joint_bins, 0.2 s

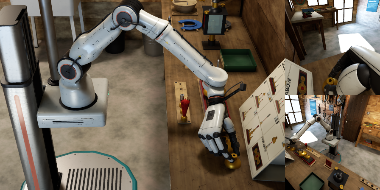R joints 18 38 91 -82 65 150, 669 -395 40, 47 -40 -79, -65 -76 0, 9, tips 21 42 177, 23 84 179, 9 62 105, -14 57 94, -31 55 85. Torso joints 440. Base. Camera 325 -1452 1040, 1 82 -57, 100 -2 -1

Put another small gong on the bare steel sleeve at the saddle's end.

128 128 128 128 128 127 0 129 137 126 129 122 125 128 128 125 128 128 125 129 129 125 128 128 128 128
